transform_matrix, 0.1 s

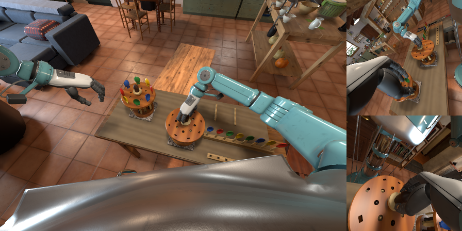R 385 -115 256, 0 0 -100, -56 83 0, 32, tips 15 23 124, 22 70 125, 4 70 125. L 408 249 425, 0 0 -100, -39 92 0, 28, tips 15 -25 125, 22 -68 126, 4 -68 125. Base. Camera 87 -9 782, 52 -7 -85, -13 -99 0
right matrix: -0.831 -0.557 0.000 0.385 -0.557 0.831 0.000 -0.115 0.000 0.000 -1.000 0.256; gripper: 0.032; thumb: 0.015 0.023 0.124; index: 0.022 0.070 0.125; middle: 0.004 0.070 0.125
left matrix: -0.921 -0.389 0.001 0.408 -0.389 0.921 -0.001 0.249 0.000 -0.001 -1.000 0.425; gripper: 0.028; thumb: 0.015 -0.025 0.125; index: 0.022 -0.068 0.126; middle: 0.004 -0.068 0.125
base: 0.000 0.000 0.000

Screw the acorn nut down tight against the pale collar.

right matrix: -0.487 -0.873 0.000 0.386 -0.873 0.487 0.000 -0.115 0.000 0.000 -1.000 0.256
left matrix: -0.921 -0.389 0.001 0.407 -0.389 0.921 -0.002 0.249 0.000 -0.002 -1.000 0.425; thumb: 0.015 -0.024 0.125; index: 0.021 -0.068 0.126
